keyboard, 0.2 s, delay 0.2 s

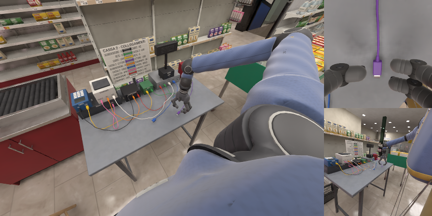R 141 743 609, -4 100 -7, 80 -1 -60, 33, tips 0 -29 159, 15 27 160, -15 27 160. Base. Head -36 50. Camera 783, 0 77 64, 100 0 0

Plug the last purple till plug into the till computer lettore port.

> f13 x6 index 0 -2 -1
